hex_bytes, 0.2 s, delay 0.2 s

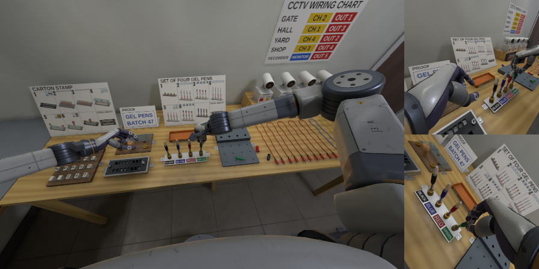R -5 517 414, 0 100 0, -53 0 85, 3, tips 15 37 124, 24 56 125, 6 56 125, -10 43 56, -22 42 51. L -305 480 372, 72 68 12, -13 30 -94, 10, tips 15 -29 124, 15 -64 125, 7 -44 74, -10 -40 66, -21 -39 60. Base. Head -7 49. Camera 655, 0 75 66, 100 0 0

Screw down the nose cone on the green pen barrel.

8078027FE7F9805D25FFF8068247F18008008008027EA7F6800800800800800800800800800800800800E4C800800800800800800800800800800800800800800800800800800800800
